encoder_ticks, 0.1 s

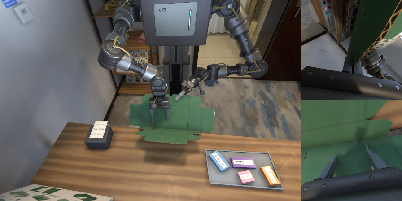R joints 84 4 -124 104 -58 -25 3, 448 -64 51, 21 2 -98, 8 -100 0, 80. L joints 18 38 -87 128 28 -40 -43, 346 30 102, 58 -67 -47, 62 0 78, 3. Torso joints 846. Base. Camera 1038 55 817, -67 -18 -72, -16 98 -10
3009,2090,639,3226,1384,1761,2087,80,2250,2478,1063,3507,2361,1595,1561,3,846,0,0,2048

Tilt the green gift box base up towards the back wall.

3089,2162,644,3305,1403,1801,2001,40,2288,2480,1076,3557,2343,1528,1585,0,847,0,0,2048
